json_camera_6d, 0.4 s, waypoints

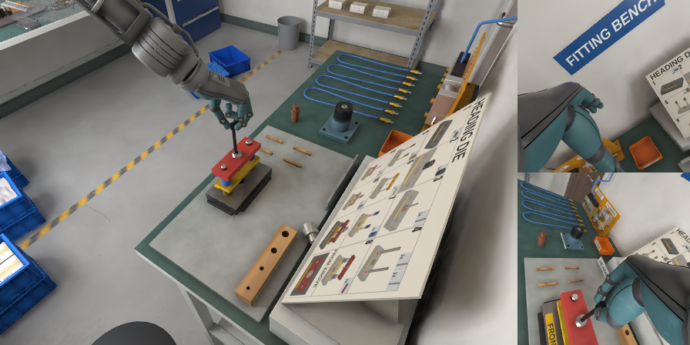R -59 -112 687, 5 67 74, 98 -17 9, 5, tips 15 35 124, 24 55 125, 6 55 125, -10 43 56. L 325 -402 573, 3 67 74, -83 -39 39, 96, tips 15 12 123, 21 -106 124, 4 -106 125, -13 -107 122. Camera 658, -3 -67 -74
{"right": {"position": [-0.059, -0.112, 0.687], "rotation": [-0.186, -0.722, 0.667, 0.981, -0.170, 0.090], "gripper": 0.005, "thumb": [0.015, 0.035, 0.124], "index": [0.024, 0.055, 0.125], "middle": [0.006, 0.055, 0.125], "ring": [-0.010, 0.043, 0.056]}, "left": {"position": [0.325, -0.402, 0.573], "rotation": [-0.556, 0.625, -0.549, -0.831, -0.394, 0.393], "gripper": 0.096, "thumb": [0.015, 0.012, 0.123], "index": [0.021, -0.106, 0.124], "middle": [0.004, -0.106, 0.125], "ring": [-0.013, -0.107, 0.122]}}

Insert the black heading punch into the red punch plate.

{"right": {"position": [-0.057, -0.109, 0.688], "rotation": [-0.185, -0.721, 0.667, 0.981, -0.169, 0.090], "gripper": 0.000, "thumb": [0.014, 0.043, 0.121], "index": [0.023, 0.051, 0.124], "middle": [0.006, 0.050, 0.122], "ring": [-0.010, 0.043, 0.056]}, "left": {"position": [0.325, -0.402, 0.573], "rotation": [-0.556, 0.625, -0.549, -0.831, -0.394, 0.393], "gripper": 0.096, "thumb": [0.015, 0.012, 0.123], "index": [0.021, -0.106, 0.124], "middle": [0.004, -0.106, 0.125], "ring": [-0.013, -0.107, 0.122]}}
